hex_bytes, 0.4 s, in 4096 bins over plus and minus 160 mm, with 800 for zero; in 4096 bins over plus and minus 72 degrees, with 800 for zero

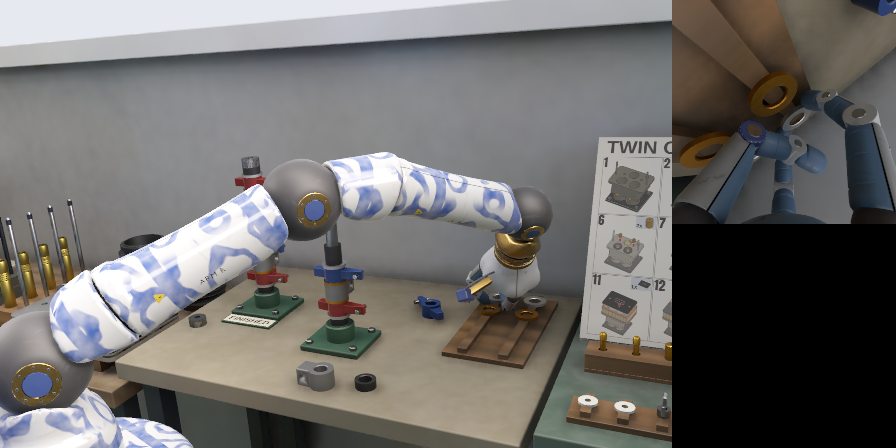R 234 472 1063, 0 79 62, 0 -62 79, 39, tips 0 29 102, 25 13 148, -23 12 147. Base. Camera 1268, -2 28 96, 100 9 0

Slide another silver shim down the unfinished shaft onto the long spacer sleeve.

92B8EF66C8007F980CD4B80080080080080080080680B7F2800800800
